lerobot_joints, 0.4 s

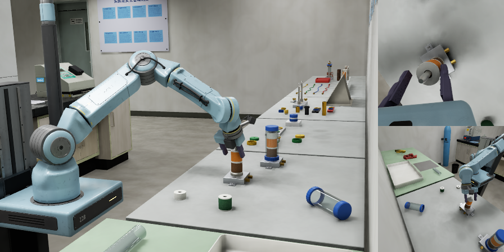R joints 119 -54 126 92 63 69 65, 577 358 102, 15 45 -88, 94 -33 0, 62. Torso joints 527. Camera 967 -1144 498, -36 92 -18, 93 36 -3
{"j1.pos": 119.1, "j2.pos": -53.8, "j3.pos": 125.9, "j4.pos": 92.4, "j5.pos": 63.1, "j6.pos": 69.3, "j7.pos": 65.2, "grip.pos": 86, "t1.pos": 527.1}

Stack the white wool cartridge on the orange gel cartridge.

{"j1.pos": 119.4, "j2.pos": -52.6, "j3.pos": 125.2, "j4.pos": 92.5, "j5.pos": 61.4, "j6.pos": 70.4, "j7.pos": 65.0, "grip.pos": 86, "t1.pos": 527.1}
